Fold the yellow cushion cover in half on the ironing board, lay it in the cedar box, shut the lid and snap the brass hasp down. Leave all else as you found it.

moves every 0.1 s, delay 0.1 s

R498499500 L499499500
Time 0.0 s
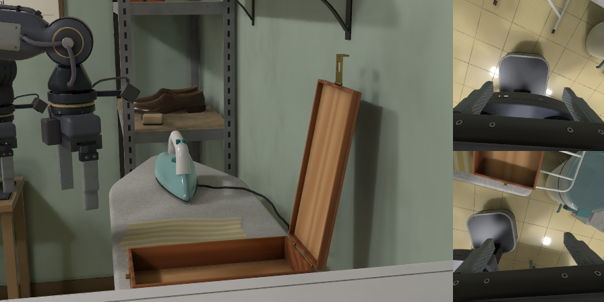C513 R442573489500600500549500413110e366505475 L386591571500600500549500413110e323504608

B504498495
B514493483
L500500500 B527486468
R503501500 L502501500 B539480455
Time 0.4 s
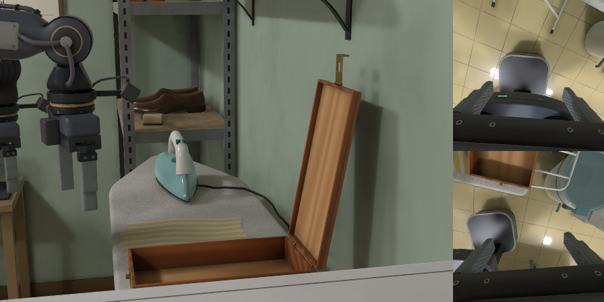C513 R445572483500600500544500410110e369505473 L393590568500600500544500410110e333504608

B546476446
B549474442
B550473440
B545476445
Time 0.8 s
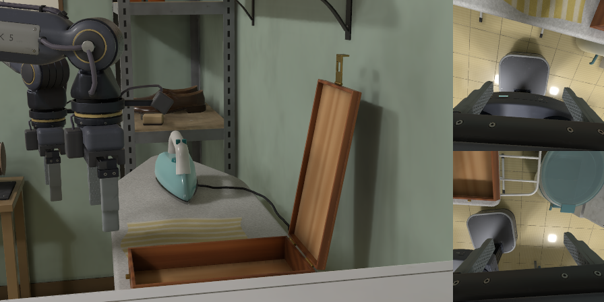C513 R459573461500600500528500404110e381505464 L422591554500600500528500404110e368504604

B538480454
B526487469
B513493484
hold
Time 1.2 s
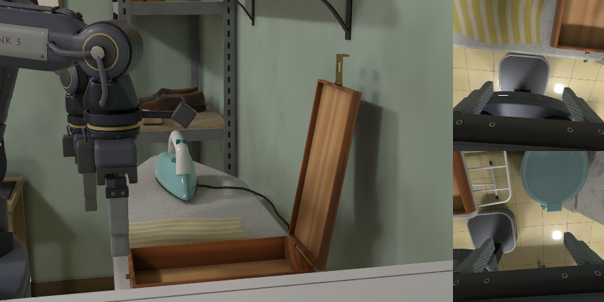C513 R464573447500600500518500402110e386505458 L437591543500600500518500402110e388504598

hold
hold
hold
hold
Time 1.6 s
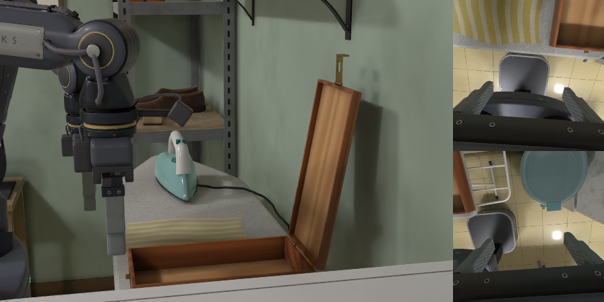C513 R464573447500600500518500402110e387505458 L436591543500600500518500402110e388504598

hold
hold
R497504523500500499460 L516503510500501499460
R496510545 L533506519500501498500
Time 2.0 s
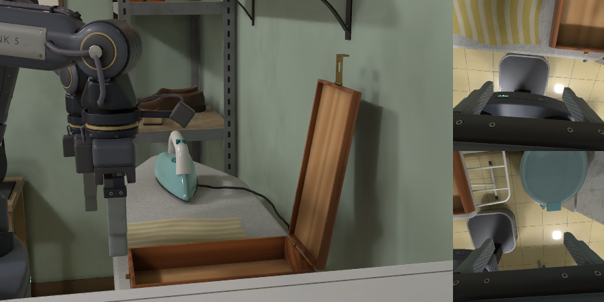C513 R463574451500600500518500402110e386505458 L439591544500600500518500402110e389504598

R495512555500501498500 L542508525500501498500
R495512554 L544508525500501498500
R494512554501501498500 L545508525500501497500
R494512553 L544507525501501497500
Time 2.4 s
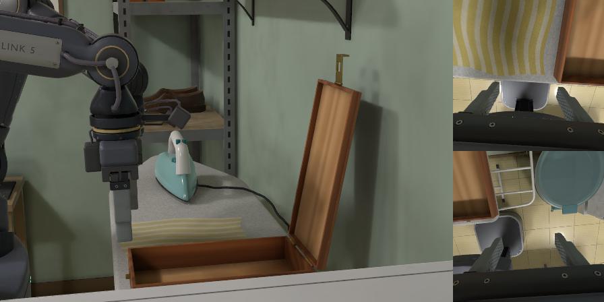C513 R462580474503600500517500401070e385506457 L459595555503600500516500401076e398508598

R494511553501501498500 L543507524501502497500
R495512554 L544508524
R495512553501501498500 L544508525500501498500
R495512553 L544508525500501497500
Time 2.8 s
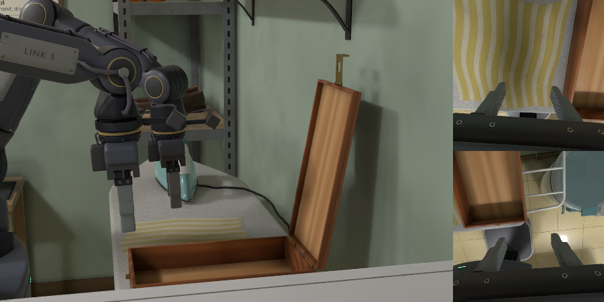C513 R460585497506600500515500401070e391504461 L478599565506600501514500401070e409513598

R495512554501500498500 L544508524500502497500
R495512553500500498500 L543507524500502497500
R495511552500501498500 L537506521501501497500
R495511553501501498500 L530505517
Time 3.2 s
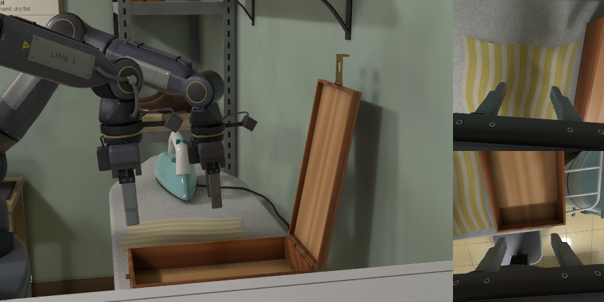C513 R459591521508600500514499401070e400503472 L497602576509600501512500401070e420522599

R495512553501501498500 L517503509
R495512552501501498500e516500539 L504500502500500499500
R494512552e513502541
R495511552501500498500 L498499500
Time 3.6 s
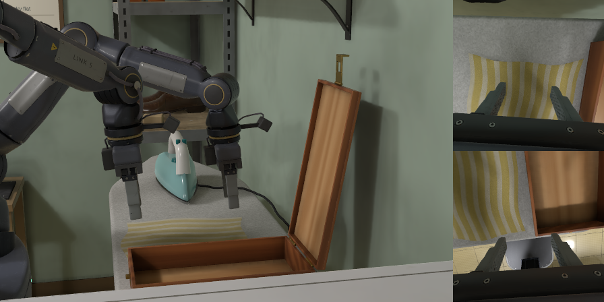C513 R457596545510599501513499401070e407503489 L502603578510599501512500401070e423524599

R496512551501501498500
R495512550501501498500
R495510546
R496509540501500498500
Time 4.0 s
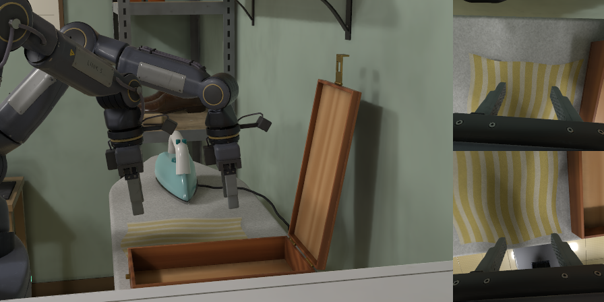C513 R455601566513599501512499401070e412507506 L502603578510599501512500401070e423524599

R498505523
R499501507
hold
hold
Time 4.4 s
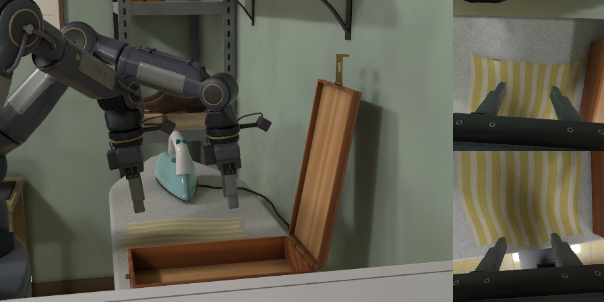C513 R455603573514599502512500401070e412509511 L502603578510599501512500401070e423524599

hold
hold
R499498499 L499499499
R499498498 L499498499
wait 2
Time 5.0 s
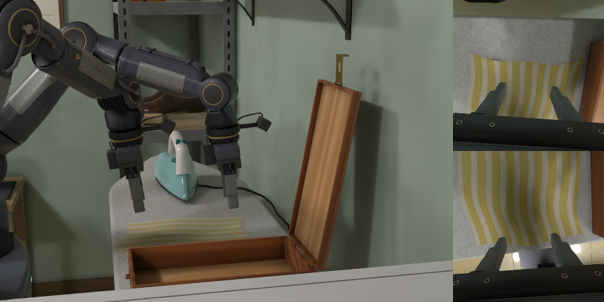C513 R455603572514599502512500401070e412508511 L502603578510599501512500401070e423524599

hold
R498513501500500501500 L498513501
R497526502500500502500 L497526502500500501500
R497531502500500502500 L498531503500500502500
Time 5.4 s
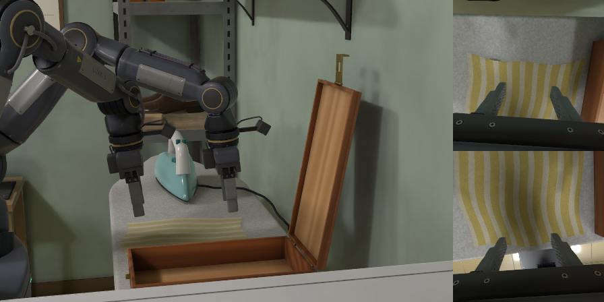C513 R454608573513599502512500401070e414510513 L501609579510600501512500401070e424526599

R497530502500500502500 L498530502499500502500
R498527501 L498527501
R498523500 L498523501500499501500
R498517499 L498517500
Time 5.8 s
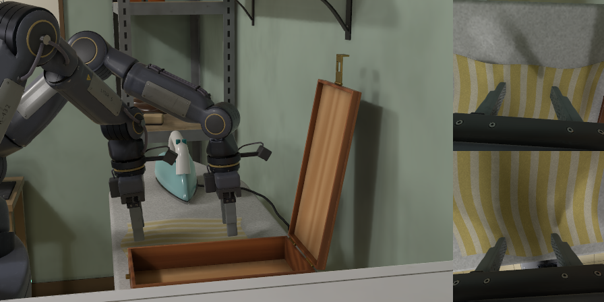C513 R454621574511599501512500401070e418514519 L501621579507600501512500401070e428530600

R499512499500500500500 L499511500
R499505500 L499505500
hold
hold
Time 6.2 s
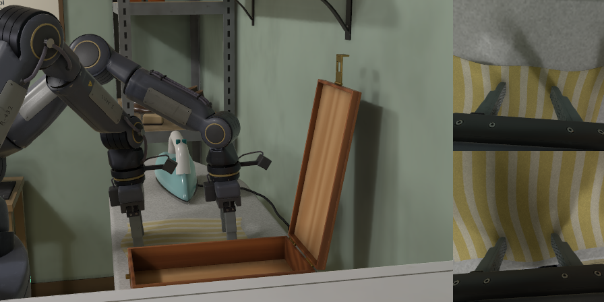C513 R454623574511599501512500401070e418514520 L501623579507600501512500401070e429531599

R499502500500500500490 L499502500500500500490
R499501500500500500490 L499501500500500500490
R499501500500500500490 L499501500500500500490
hold
R499501499500500500490 L499501499500500500490
R499501499500500500490 L499501499500500500490
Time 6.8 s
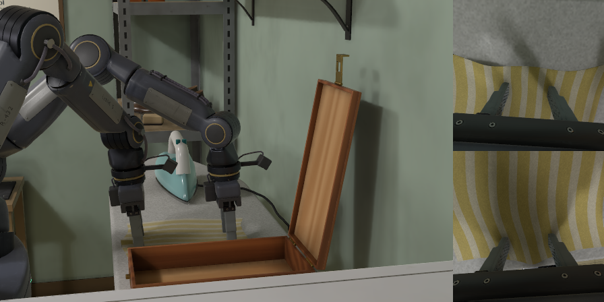C513 R454623574511599501512500401059e418515520 L501623579507600501512500401060e429531599

R499501499500500500490 L499501500500500500490
R499501500500500500490 L499501500500500500490
R499501500500500500490 L499501500500500500490
R499501499500500500490 L499501499500500500490
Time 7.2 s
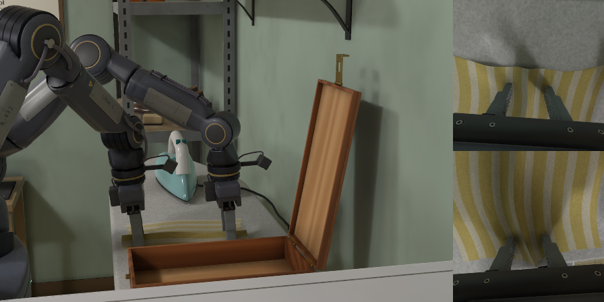C513 R454623574511599501512500401039e418515520 L501623580507600501512500401050e429531599

R499501499500500500490 L499501499500500500490
R499501499500500500490 L499501499500500500490
R499501500500500500490 L499501500500501500490
R499501500500500500490 L499501500500501500490
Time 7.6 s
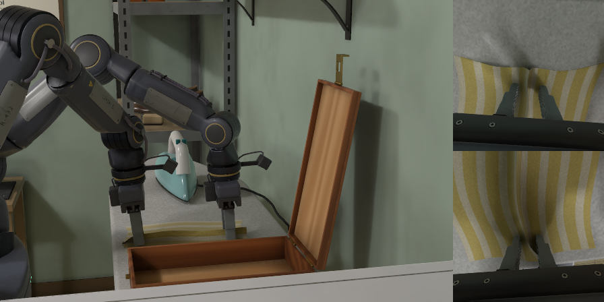C513 R454623574511599501512500401020e418515520 L501623579507600501512500401029e429531599

R499501500500500500490 L499501500500500500490
R499501500500500500494 L499501499500500500490
R499501500500500500495 L499501499500500500490
L499501499500500500494
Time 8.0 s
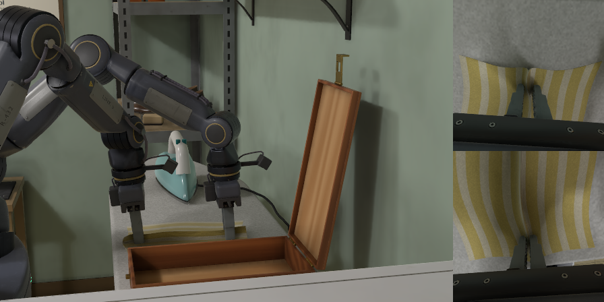C513 R454623574510599501512500401003e418515520 L501623580507600501512500401009e429531599

L499501499500500500495
hold
Le501502504
Le502504509
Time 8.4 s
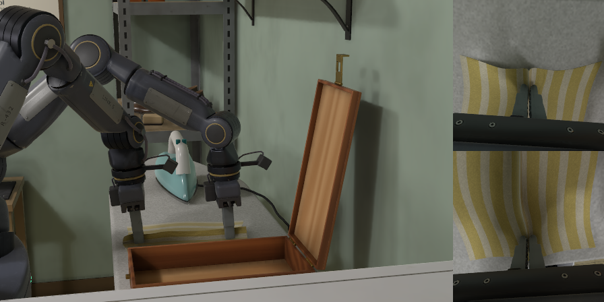C513 R454623574510599501512500401003e418515520 L501623580507600501512500401002e429531600

Le502506511
R499499499 L498500499e501505511
R499488502500500499500 L498489502500500498500e495497510
R498475507500499498500 L498475507500500496500
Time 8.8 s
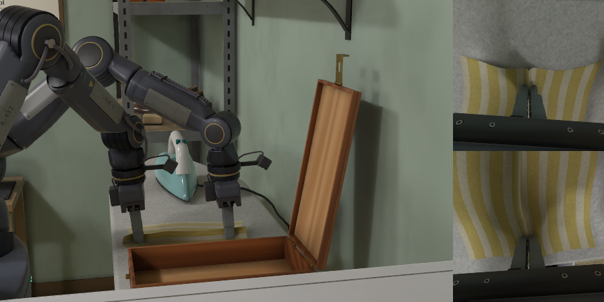C513 R454623574510599501512500401003e418514520 L501623580507600501512500401002e429532604

R497468511501499497500 L497466511500500496500
R497468513 L497466513500500497500
R498469515500500499500 L498469514501500498500
R498469516 L498470516501500498500
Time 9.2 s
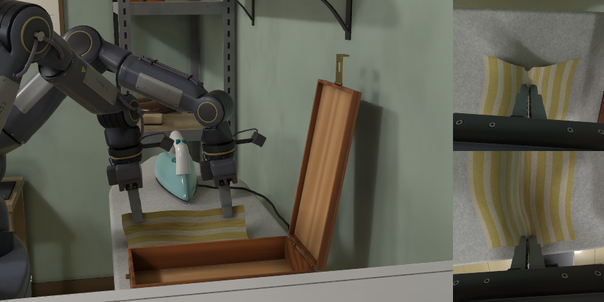C513 R453609579513599502513500401003e413511518 L500609585513599501512500401002e421525608

R496470517 L497470517
R496472517501500500500 L497471517
R498487507503500500500 L498486507503500500500
R500504494506500501500 L500503494506500501500
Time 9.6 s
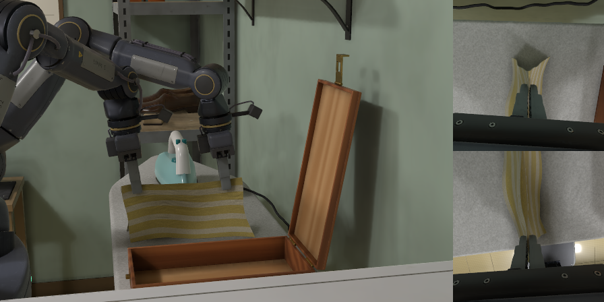C513 R452597587514599503513501401003e412511518 L499597592514599502512501401002e417522609

R502515483508500501500 L501515483508500501500
R503520477509501501500 L502521477509500501500
R502522475509501501500 L502522475509500501500
R502521474509500501500 L503521474509500501500
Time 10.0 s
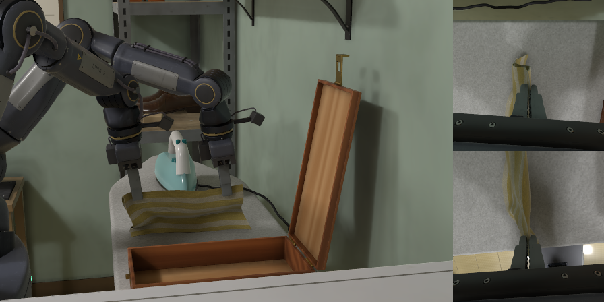C513 R453604579512598514512513402003e414508509 L500604585512598514512513401002e423524600

R502520474509500501500 L502520474510500501500
R502519474509500501500 L502519474510500501500
R502517473509500501500 L502518473509500501500
R503516472509500501500 L503517472508500501500
